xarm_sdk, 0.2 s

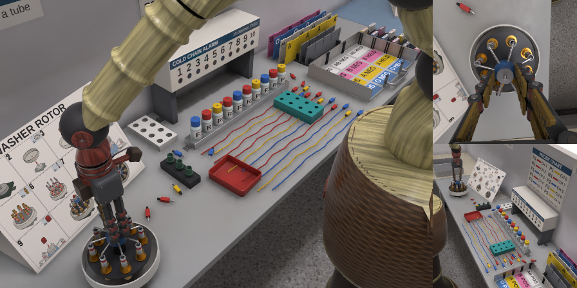R 607 340 161, 0 0 -100, -90 43 0, 36. Base. Camera 189 764 871, 29 -70 -65, -93 -38 0
arm.set_servo_cartesian([607.0, 339.5, 161.2, 179.8, -0.2, -115.7])
arm.set_gripper_position(231)
base.move(0.0, 0.0, 0.0)

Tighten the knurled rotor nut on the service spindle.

arm.set_servo_cartesian([606.8, 339.0, 161.1, 179.9, -0.2, -114.9])
base.move(0.0, 0.1, 0.0)
